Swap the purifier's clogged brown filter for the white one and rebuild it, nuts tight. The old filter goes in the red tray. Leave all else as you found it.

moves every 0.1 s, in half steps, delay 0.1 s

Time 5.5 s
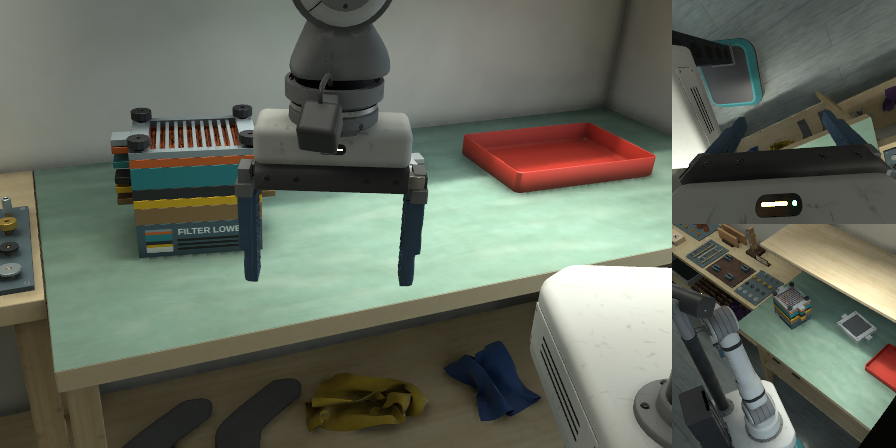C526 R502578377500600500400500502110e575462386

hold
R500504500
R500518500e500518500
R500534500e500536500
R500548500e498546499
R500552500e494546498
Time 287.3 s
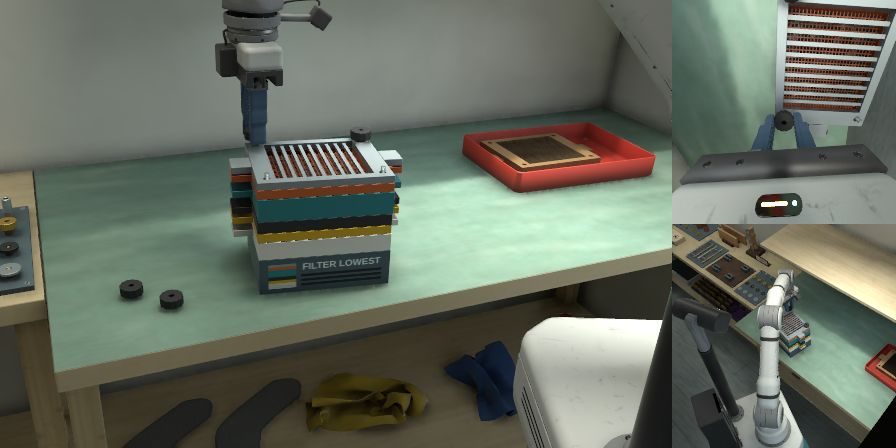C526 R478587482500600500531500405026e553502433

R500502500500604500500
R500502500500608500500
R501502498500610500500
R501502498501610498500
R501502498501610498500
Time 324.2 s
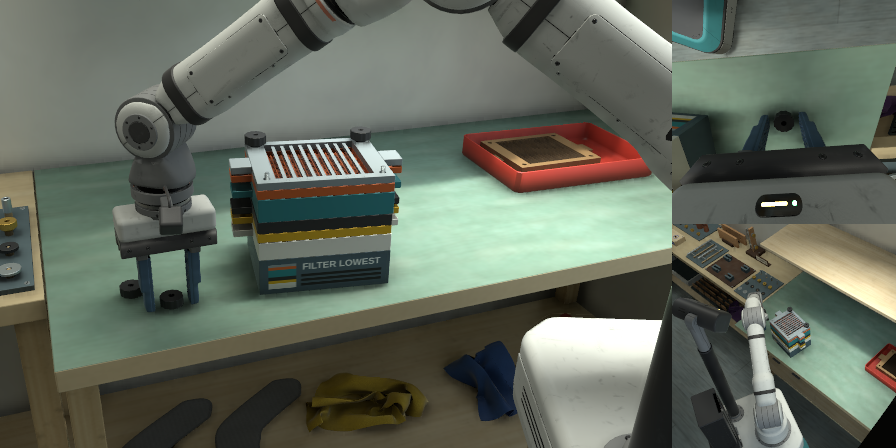C526 R455627444500600500408500462042e530520420

hold
hold
hold
hold
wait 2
R504472501500494500490
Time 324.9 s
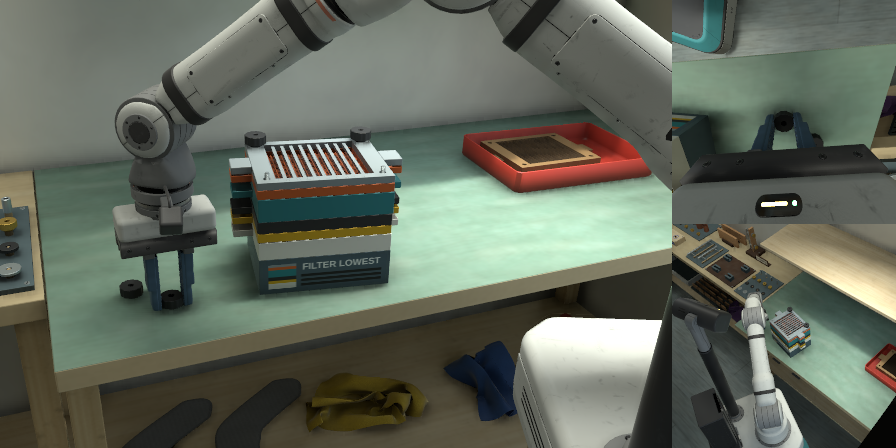C526 R455627443500600500408500462026e530520420

R509446504500486500500
R515436506500474500500
R521444508500464500500
R521450508500460500500
R525450509501460498500
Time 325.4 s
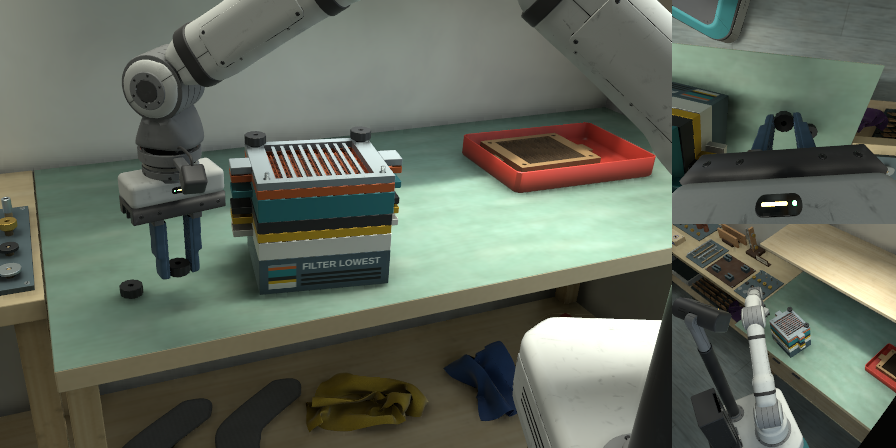C526 R458614445499600500419500441026e537511420

R523450508501460498500
R523450508500458500500
R523450508498458499500
R523452508498460499500
R523452508500460500500
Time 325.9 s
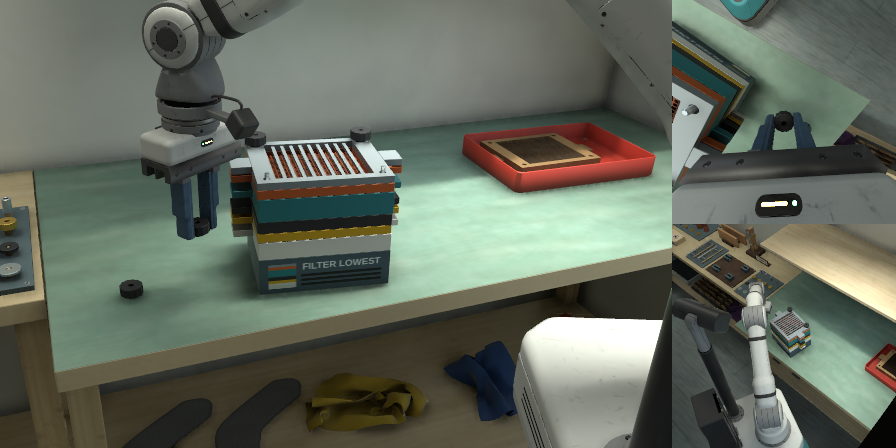C526 R464601447500600500446500416026e544504419

R523450508500460500500
R523450508500460500500
R522452510500460500500
R523452508500460500500
R523450508500460500500
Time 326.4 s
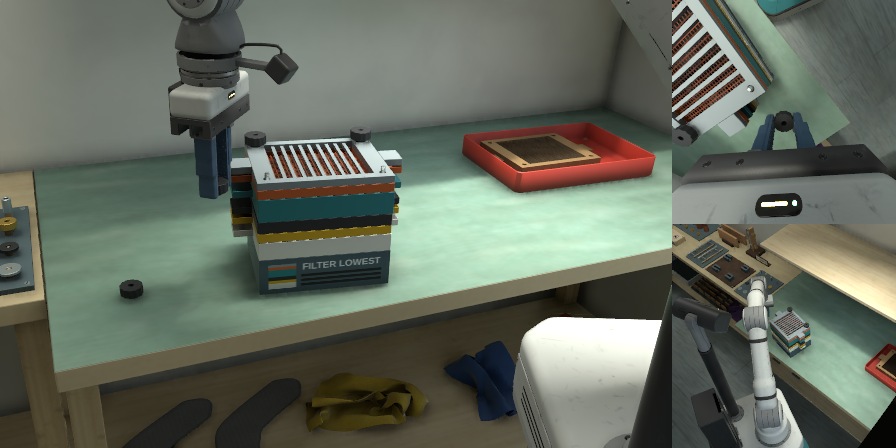C526 R470589449500600500479500402026e552498419

R525452509500460500500
R529454510501458498500
R530456512500458500500
R532460513500460500500
R536470512500462500500
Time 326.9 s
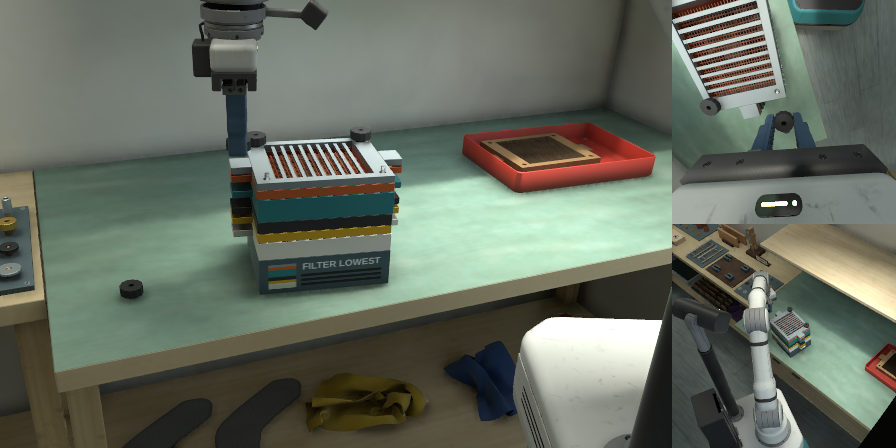C526 R477577452500600500516500401026e560492418

R536480512500466500500
R529498510500476500500
R519512507500484500500
R510514503501492498500
hold
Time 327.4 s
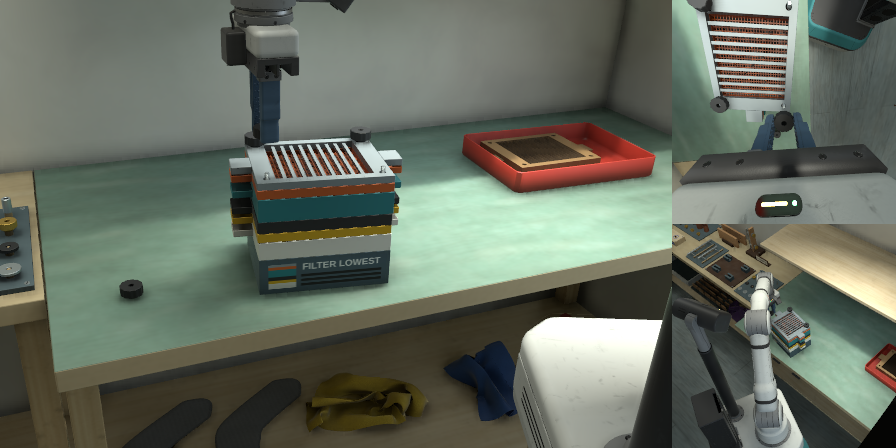C526 R484577454500600500535500406026e564490418

hold
hold
R498522499
R498544499499500502500
R498550499
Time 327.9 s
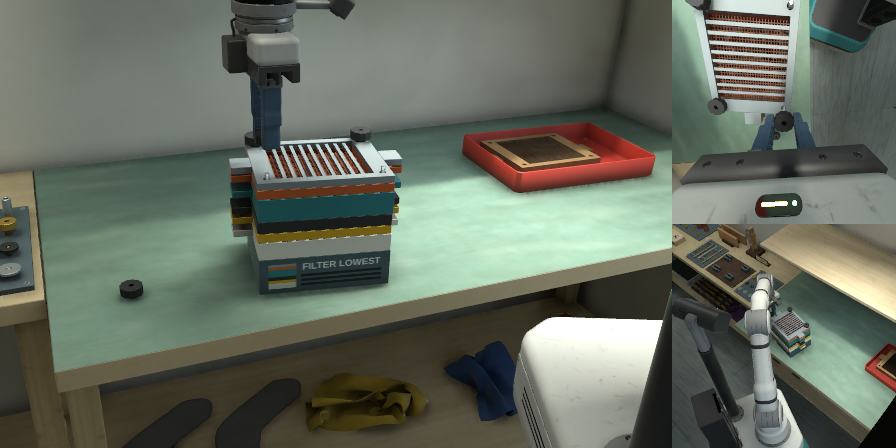C526 R483581454500600500535500406026e563490418

R500536500
R500526500
R500520500500508500500
R500512500500546500500
R500504500502588501500
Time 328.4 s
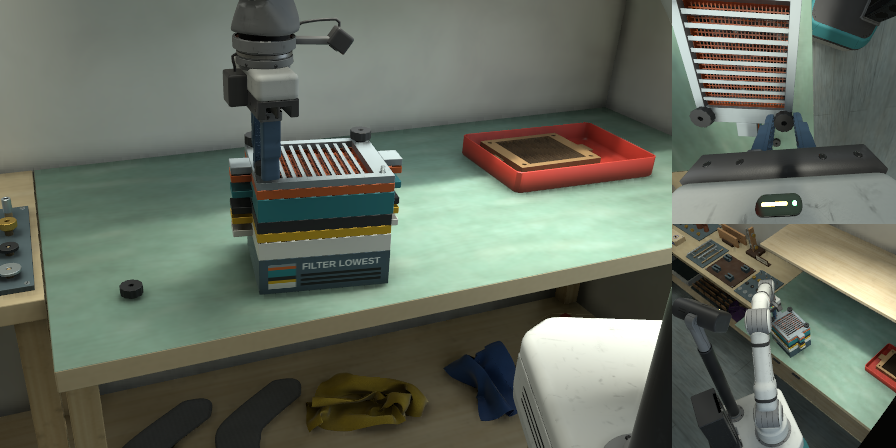C526 R483587454500600500524500403026e561492419

R500502500501610498500
R500502500501616498500
R500502500500616500500
R500502500500616500500
R500502500501616498500
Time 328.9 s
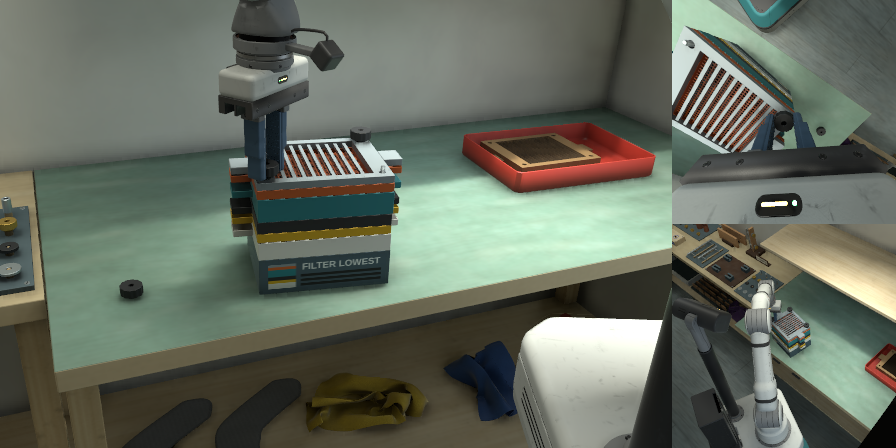C526 R484587454500600500431500427026e561492419

R500502500501618498500
R500502500501618498500
R500502500501618498500
R500502500501616498500
R500502500501616498500
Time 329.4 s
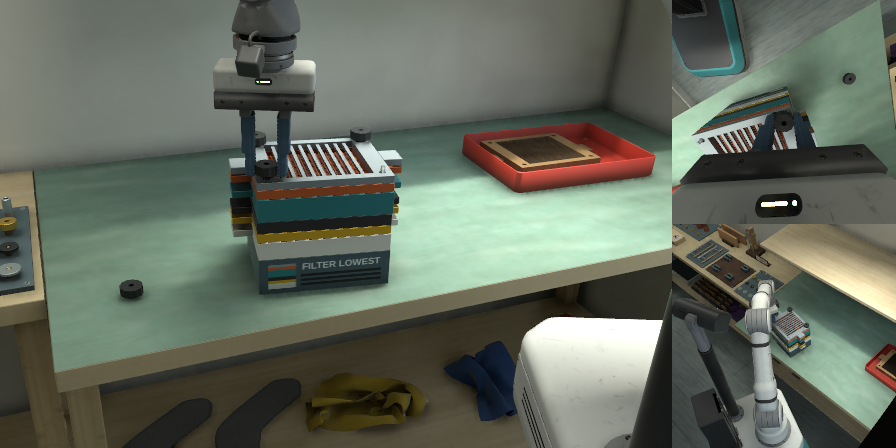C526 R484587454500600500402500521026e561492419

R500502500501616498500
R498502499501618498500
R498502499501618498500
R498502499499618498500
R498502499499616498500
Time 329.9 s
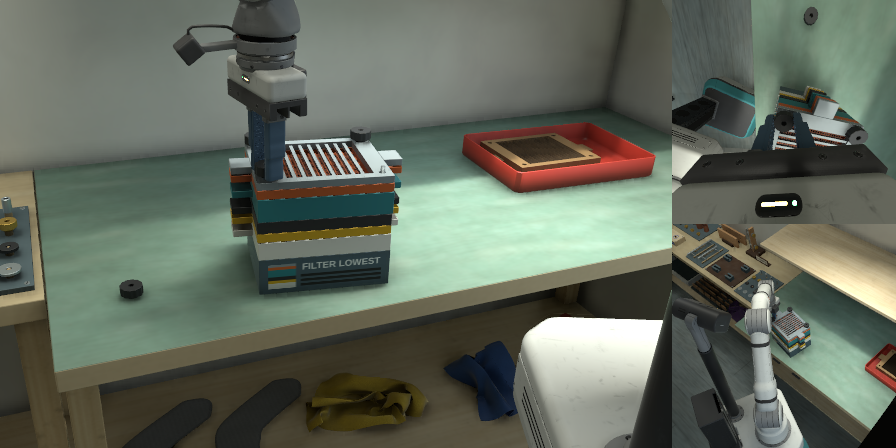C526 R484587454500600500468500595026e561492419

R498502499500608500500
R498502499500572500500
hold
hold
hold
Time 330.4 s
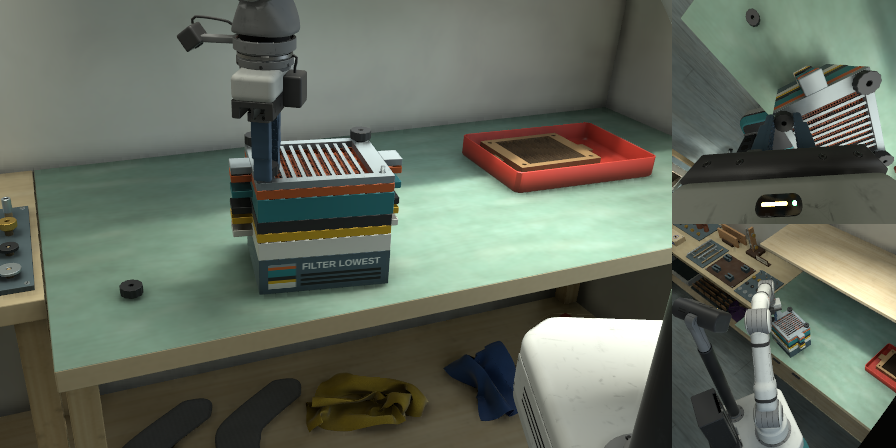C526 R484588454500600500519500598026e561492419

R500500500
hold
hold
hold
R500500500500500500510
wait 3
R500500500500484500500
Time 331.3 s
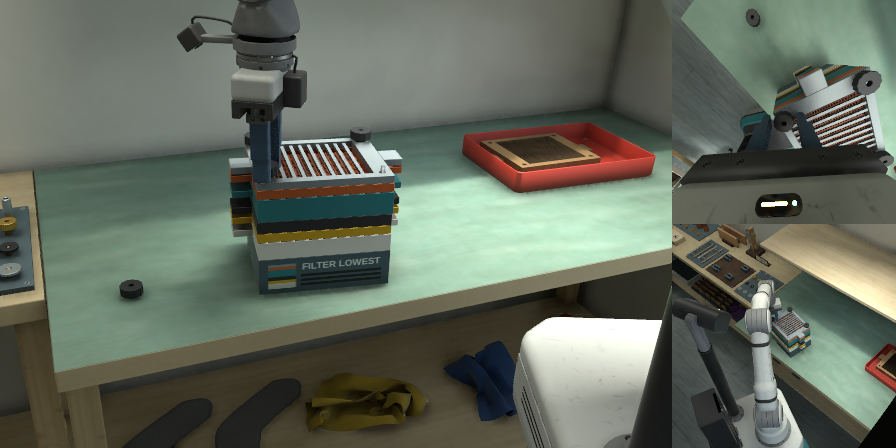C526 R484588454500600500519500598036e561492419

R498502499498442499500
R498502499498402499500
R500500500500384500500
R502498501499382502500
R500498500499382502500
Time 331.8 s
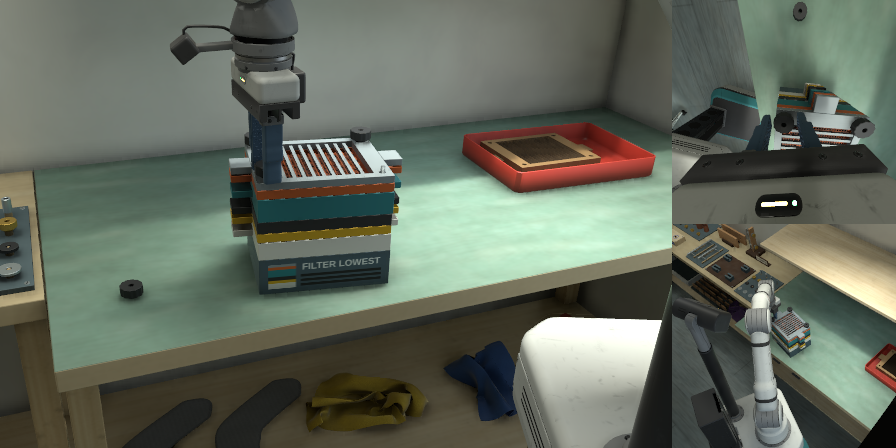C526 R484588454501600500444500583036e561492419

R499500502500382500500
R500500500500382500500
R501500498498384499500
R500500500498384499500
R500500500500382500500
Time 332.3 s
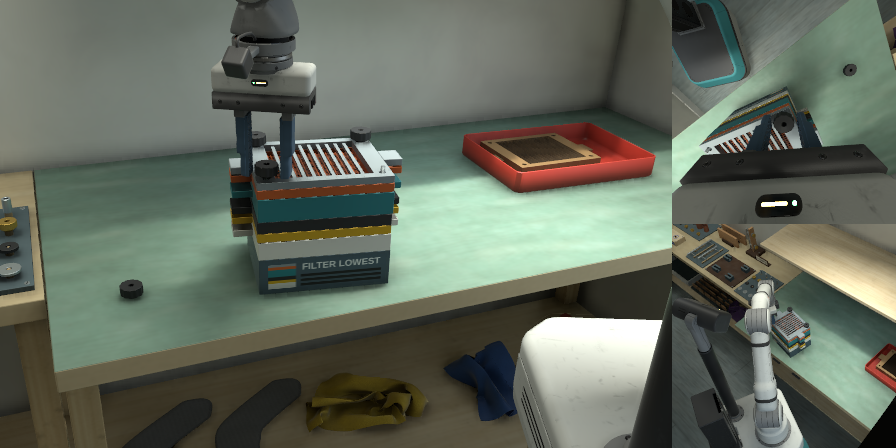C526 R484588454501600500400501494036e561492419

R500498500499382502500
R500498500499382502500
R500500500500382500500
R500500500500382500500
R500500500498382499500
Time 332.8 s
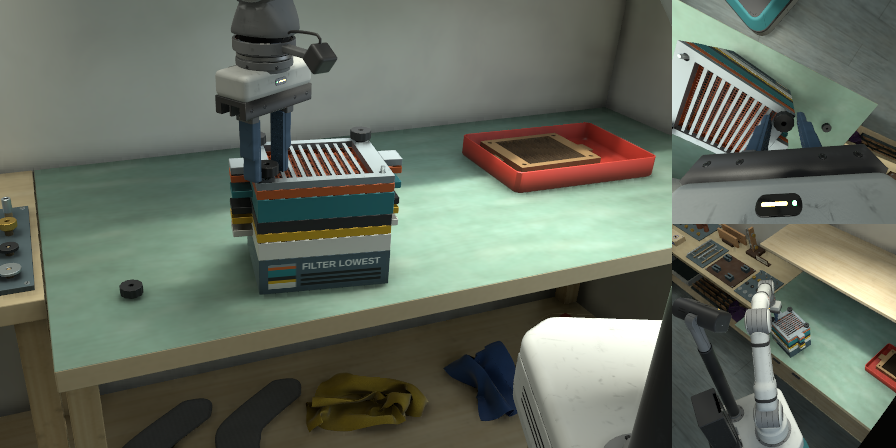C526 R483588454500600500456500410036e561492419

R500498500498382499500
R500500500500382500500
R500498500499382502500
R500498500499382502500
R500500500500384500500
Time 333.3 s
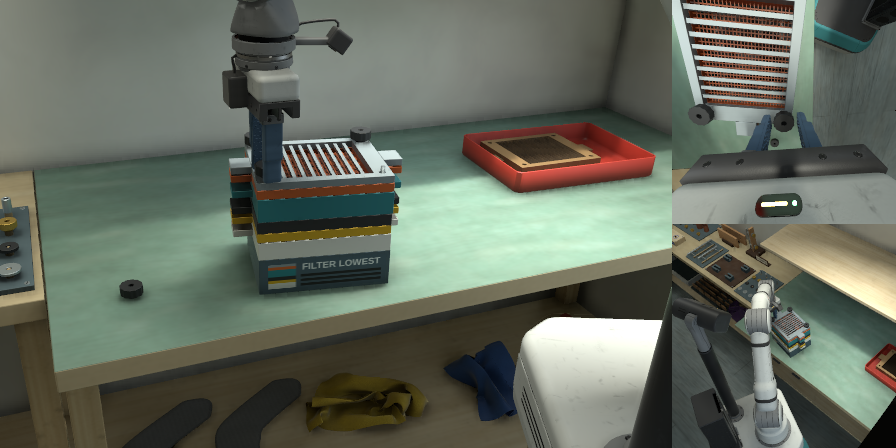C526 R483587454500600500555500417036e561492419

R500500500500384500500
R500500500500382500500
R502500501499382502500
R500500500499382502500
R500498500500382500500
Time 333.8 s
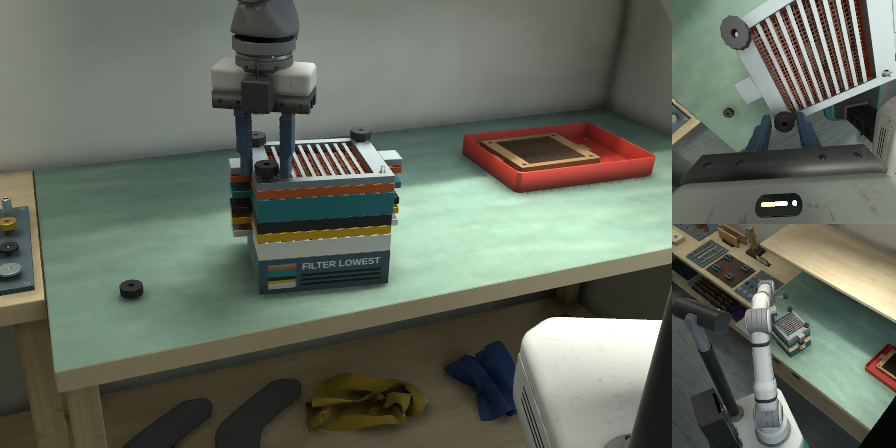C526 R484588454500600500600500505036e561492419

R500498500500382500500
R500500500498382499500
R500500500498400499500
R500500500500442500500
hold
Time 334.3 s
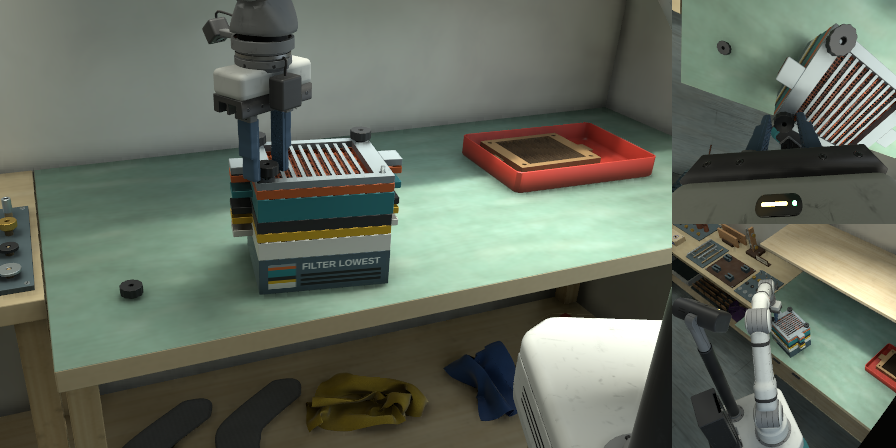C526 R483588454501600500560500580036e561492419

hold
R500500500500502500482
hold
hold
hold
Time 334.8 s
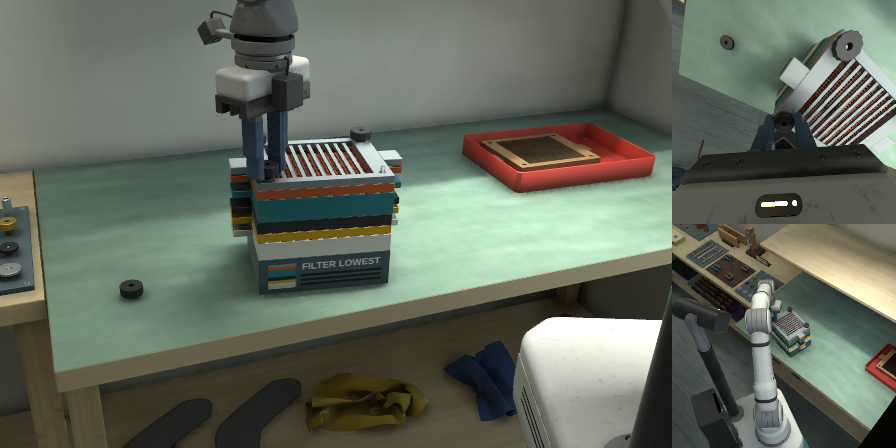C526 R484587454501600500560500580027e561492419

hold
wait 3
R500500500500546500500
R500500500500592500500
R500500500500616500500
R500500500500616500500
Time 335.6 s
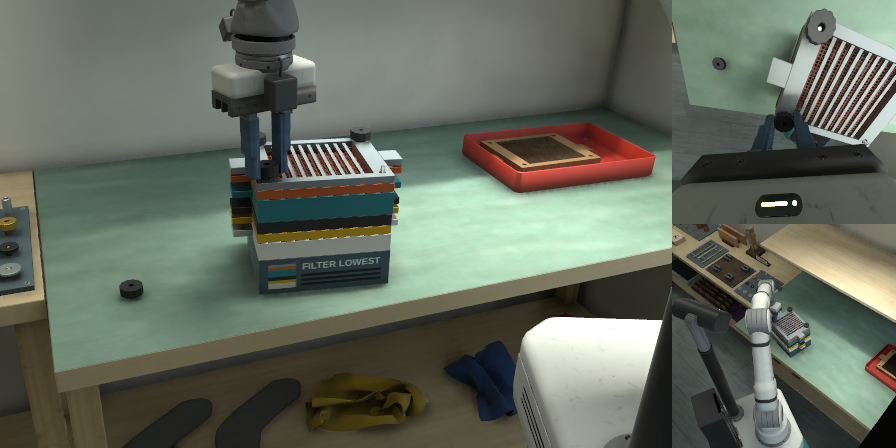C526 R484587454500600500591500541026e561492419

R500500500500618500500
R500500500501618498500
R500500500501618498500
R500500500501618498500
R498500499501618498500
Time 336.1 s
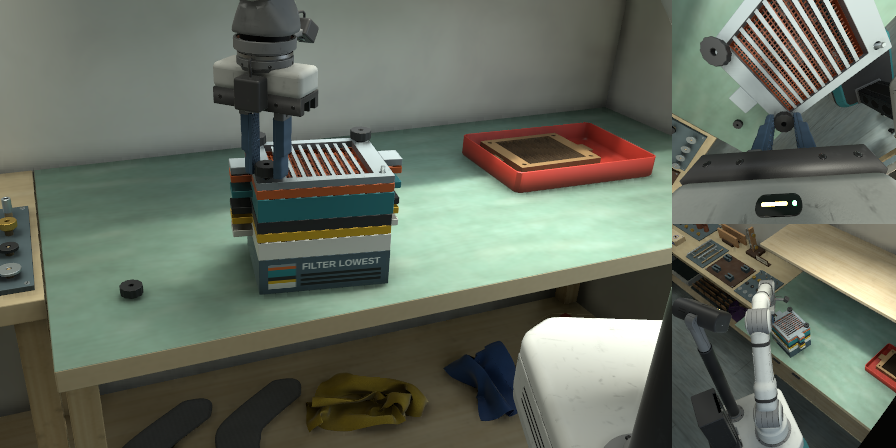C526 R484588454500600499581500442026e561492419

R498500499501618498500
R498500499501618498500
R498500499501618498500
R498500499501618498500
R498500499500618500500
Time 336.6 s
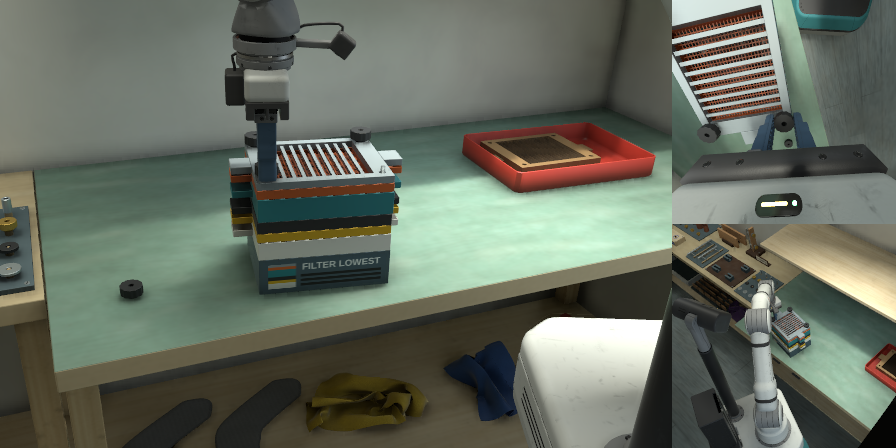C526 R484588454500600500490500400026e561492419

R498500499500618500500
R498500499500618500500
R500500500500616500500
R500500500501616498500
R500500500501618498500
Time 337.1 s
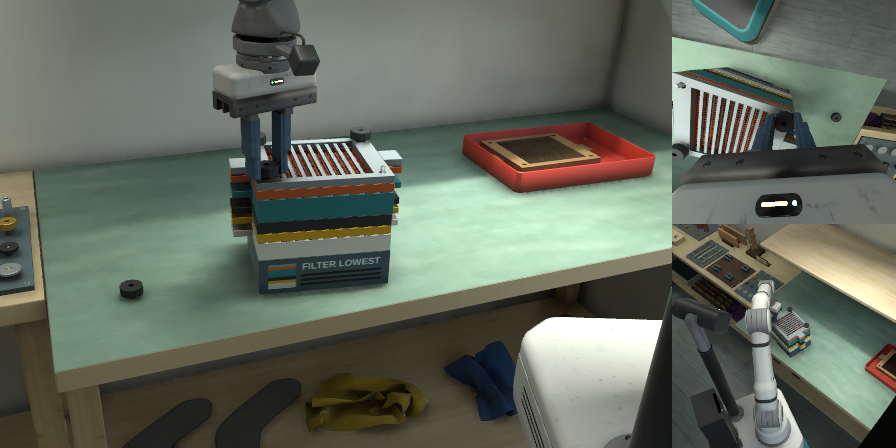C526 R484588454500600500409500458026e561492419

R500500500502618499500
R500500500502618499500
R500500500501618498500
R500500500501618498500
R500500500501618498500
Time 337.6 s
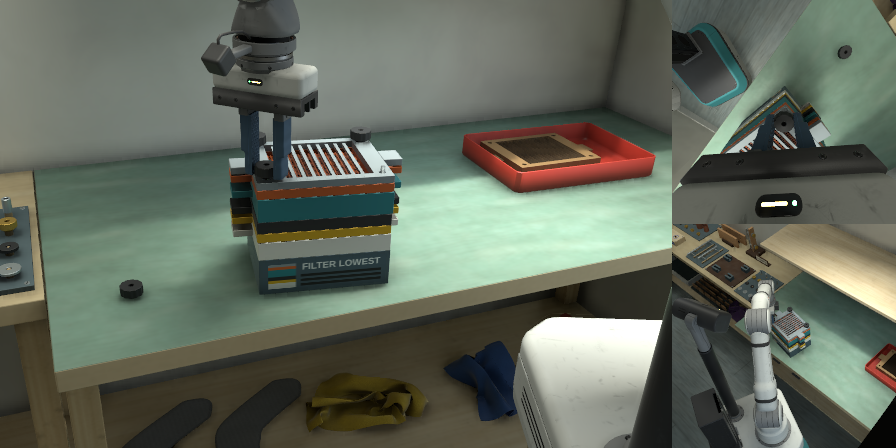C526 R484588454500600500418500557026e561492419

R500500500501618498500
R500500500501618498500
R500500500501618498500
R500500500501610498510
R500500500500572500509
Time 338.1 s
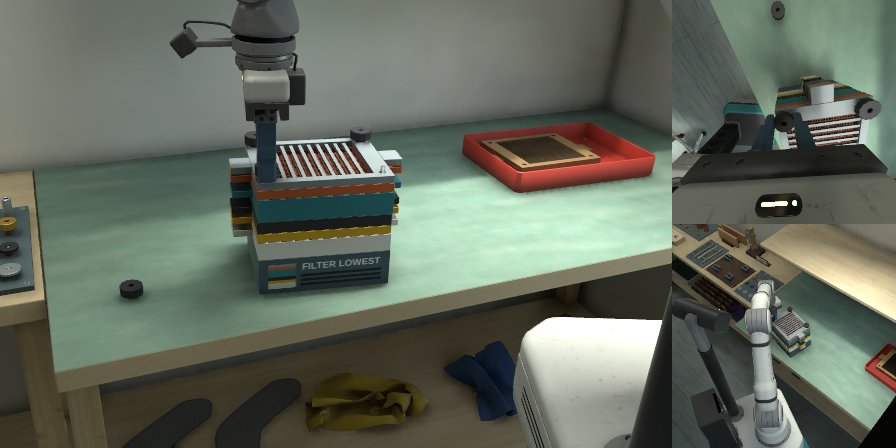C526 R484588454500600500506500600026e561492419

hold
hold
hold
hold
R500498500500454500500
R500498500500408500500
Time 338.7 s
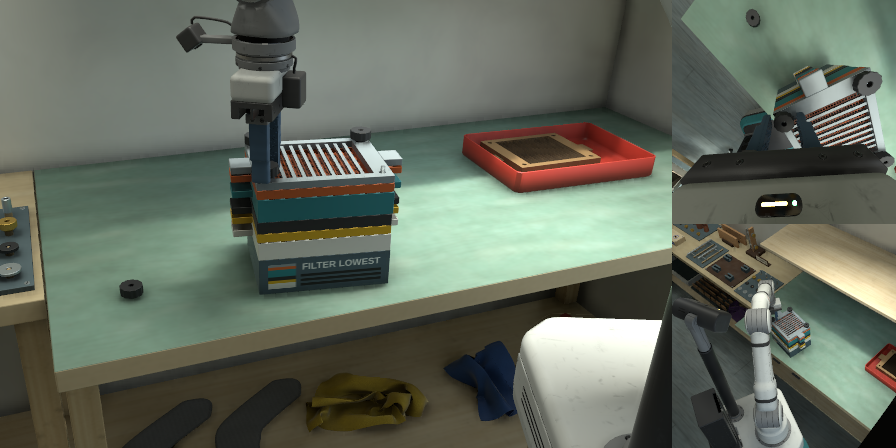C526 R484588454500600500508500600035e561492419

R500500500500384500500
R500500500498384499500
R500500500498382499500
R500500500500382500500
R500500500499382502500
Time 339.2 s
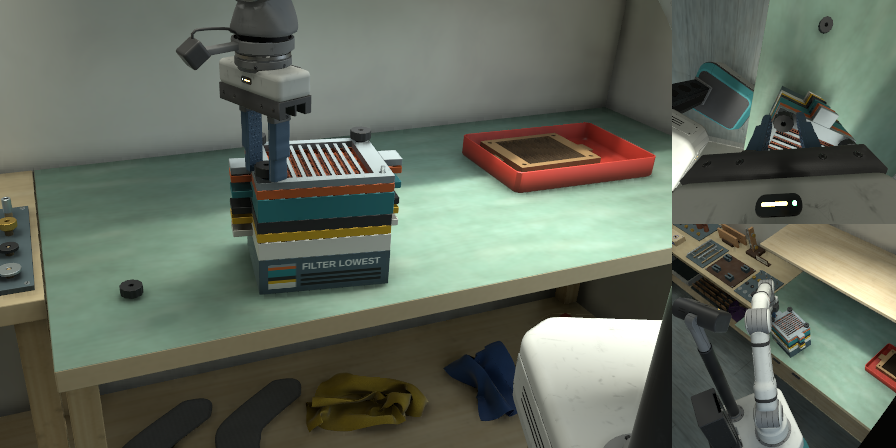C526 R483588454501600500419500558035e561492419

R500498500499382502500
R500498500500382500500
R500500500500382500500
R500500500500384500500
R502500501498384499500
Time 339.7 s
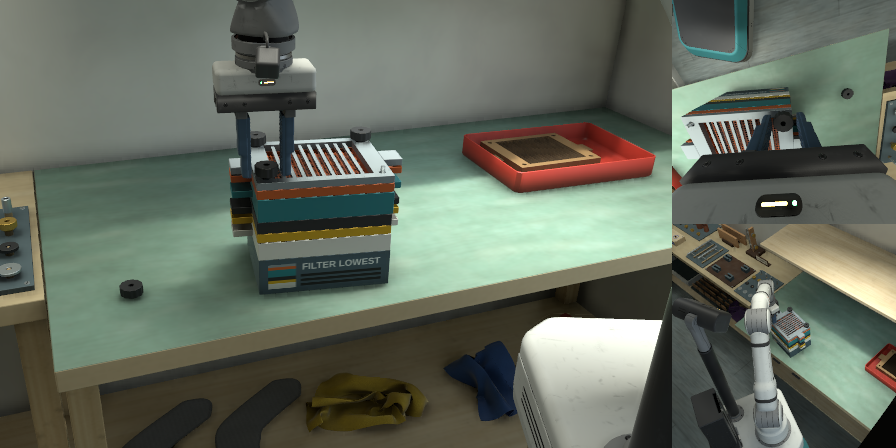C526 R483588454500600501409500459035e561492419

R500498500500382500500
R500500500500382500500
R500500500499382502500
R500500500498382499500
R500498500500382500500
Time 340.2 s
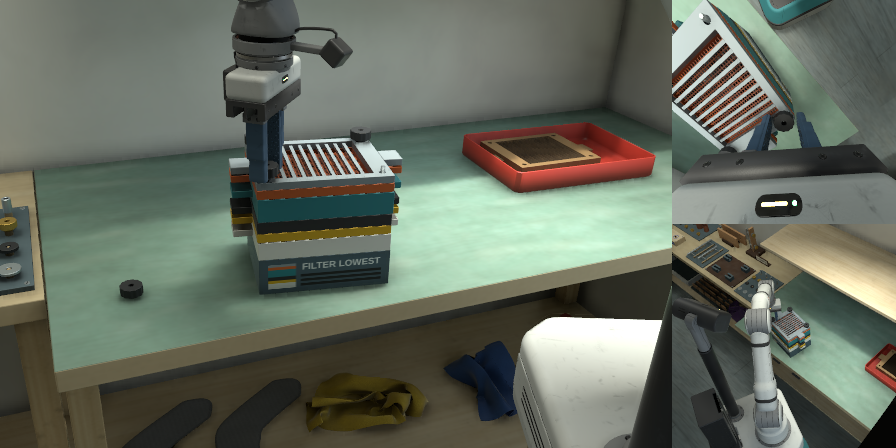C526 R484587454500600500489500401035e561492419

R500500500500382500500
R501500498499382502500
R500500500500384500500
R500498500500384500500
R500498500500382500500
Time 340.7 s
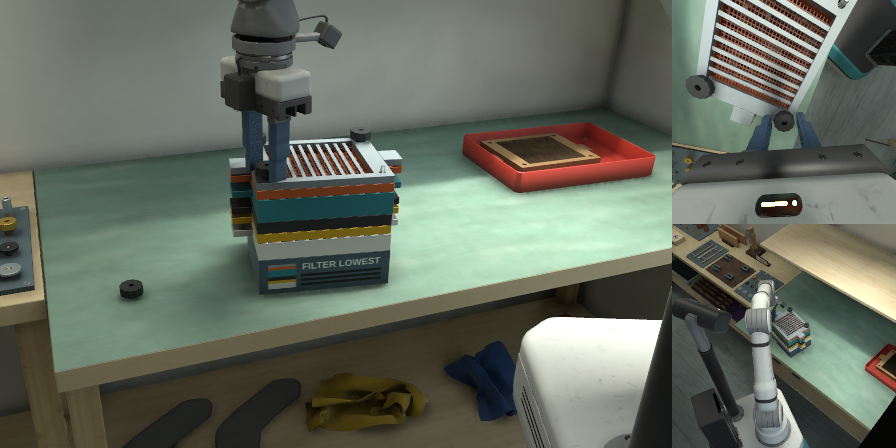C526 R483587454500600500580500440035e561492419

R502500501499382502500
R502500501499382502500
R500500500500382500500
R500500500500382500500
R500500500500382500500
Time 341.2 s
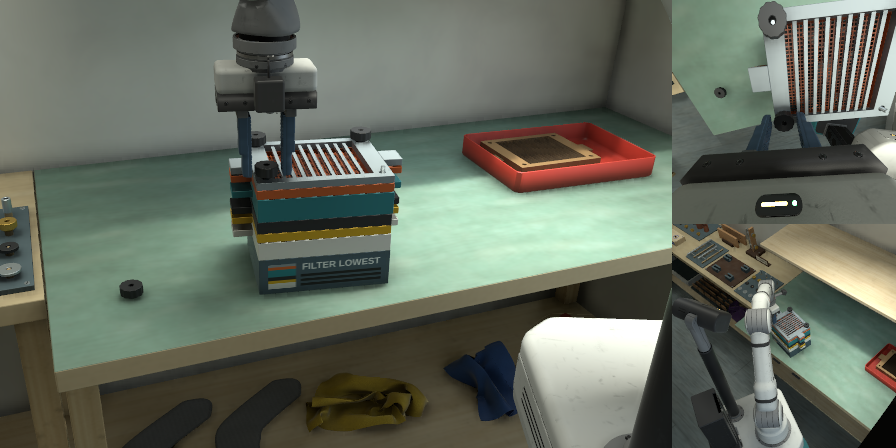C526 R483588454500600500592500540035e561492419

R500498500498390499500
R500498500500430500500
R500500500500472500500
hold
R500500500500500500483
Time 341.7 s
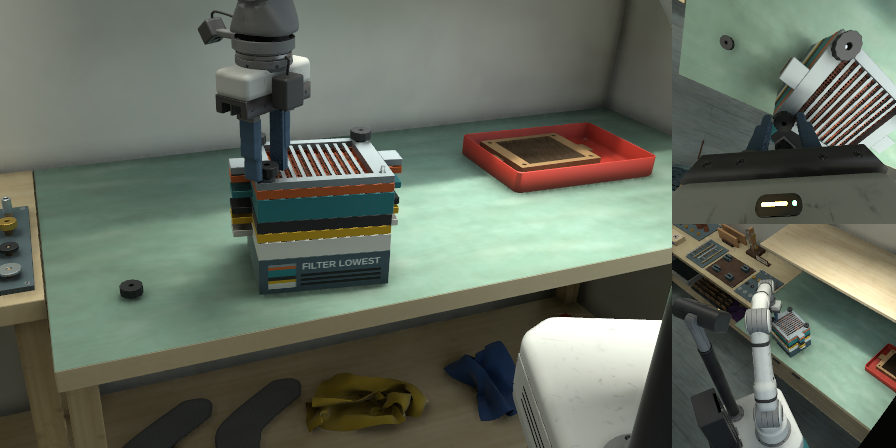C526 R484587454501600500560500580035e561492419

hold
hold
hold
hold
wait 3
R500500500500546500500
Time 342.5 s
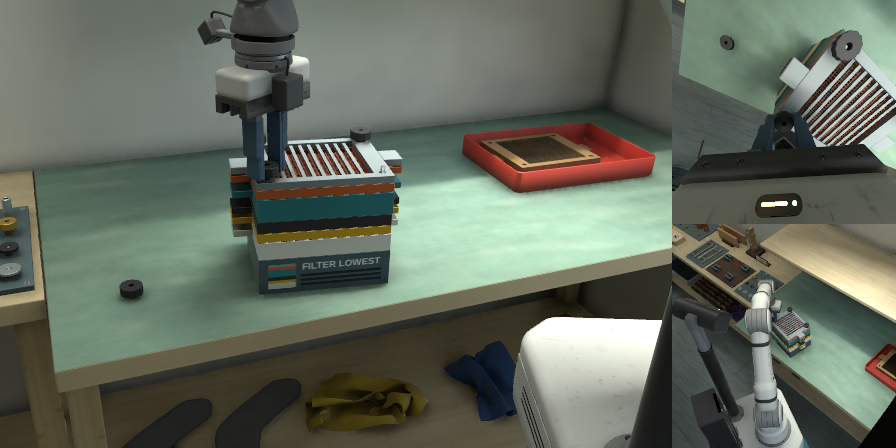C526 R484587454501600500560499580026e561492419

R500500500500592500500
R500500500500616500500
R500500500500618500500
R500500500500618500500
R500500500500618500500
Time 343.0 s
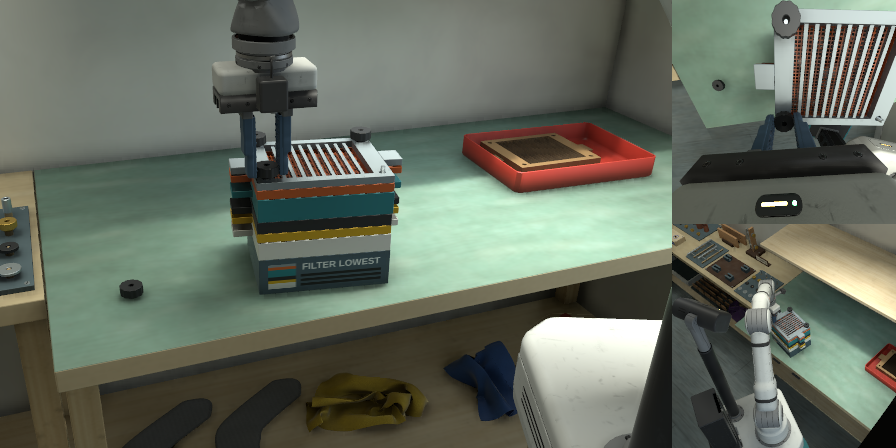C526 R484587454500600500599500510026e561492419

R500500500500618500500
R500500500501618498500
R498500499501618498500
R498500499501618498500
R498500499501618498500
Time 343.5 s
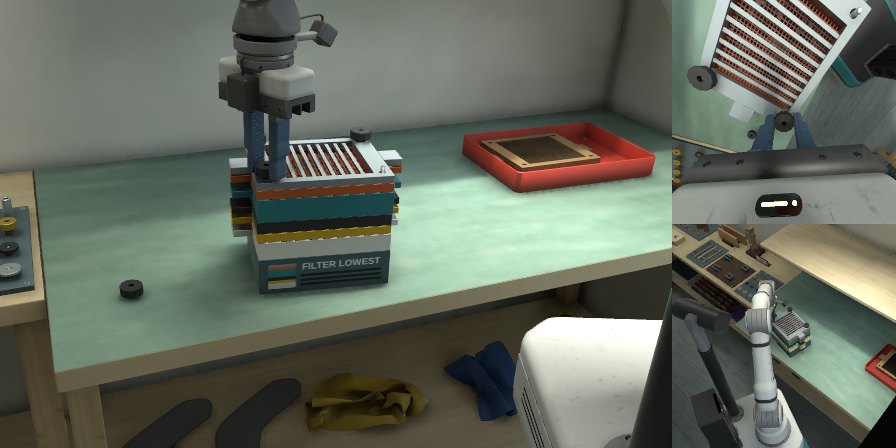C526 R484588454500600500559500419026e561492419

R498500499500616500500
R498500499500616500500
R498500499500618500500
R498500499500618500500
R498500499501618498500
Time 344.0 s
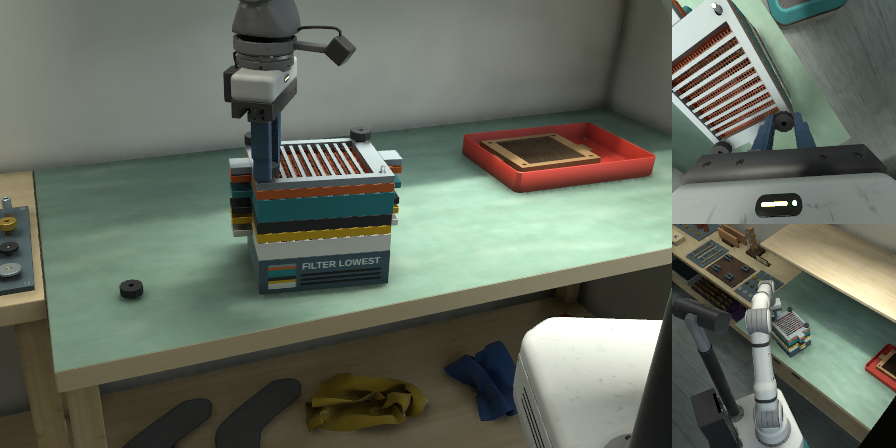C526 R484588454500600500460500408026e561492419

R500500500501618498500
R499500502501618498500
R499500502502618501500
R499500502502618499500
R499500502501618498500
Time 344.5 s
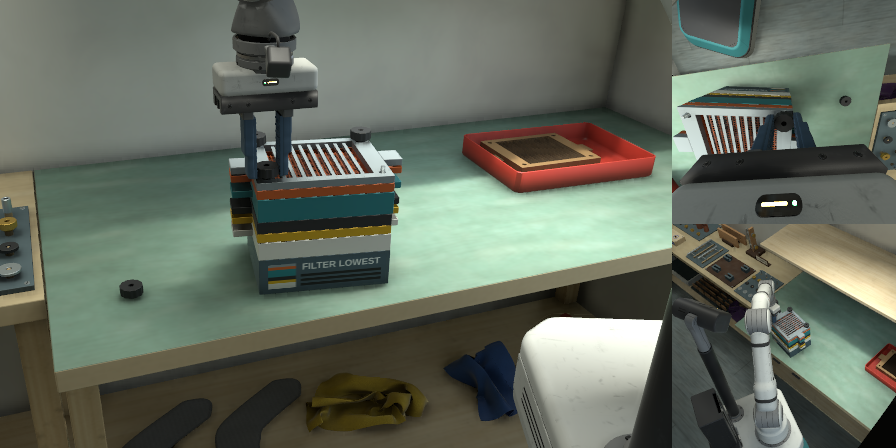C526 R484588454500600500401500488026e561492419

R500500500501618498500
R500500500501618498500
R500500500501618498500
R500500500501618498490
R500500500501618498500
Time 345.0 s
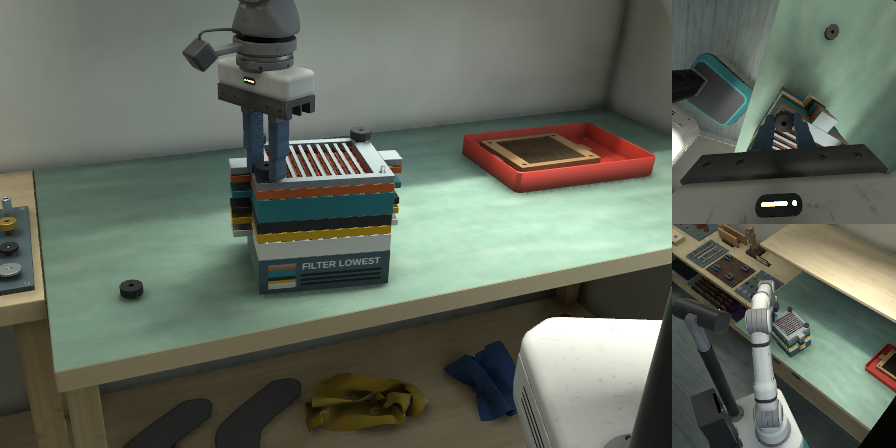C526 R484588454500600500440500580026e561492419

R500500500501618498500
R500500500501610498510
R500500500499572498509
hold
hold
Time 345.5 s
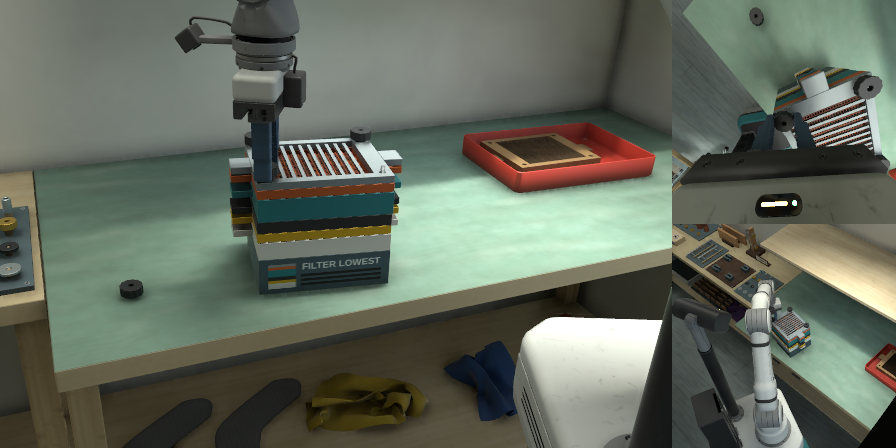C526 R483588454500600500519500598035e561492419

hold
hold
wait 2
R500498500500454500500
R500498500499408502500
R500500500499384502500
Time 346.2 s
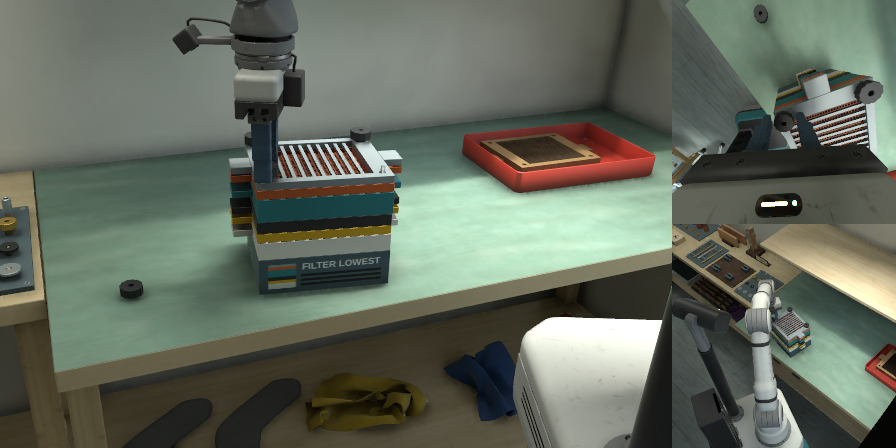C526 R483588454501600500488500599035e561492419

R502500501499384502500
R500500500500382500500
R500500500500382500500
R500500500500382500500
R500500500499382502500
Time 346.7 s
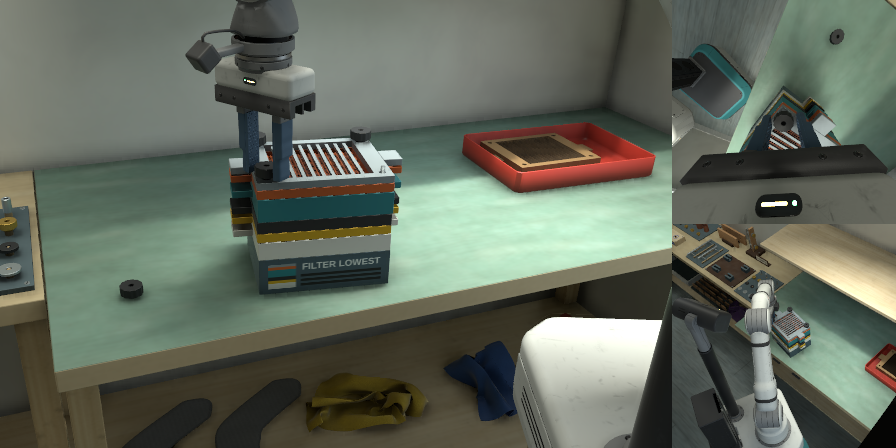C526 R484588454501600500408500540035e561492419

R500498500498382501500
R500498500498382499500
R500500500500382500500
R501500498499382502500
R501500498499384502500
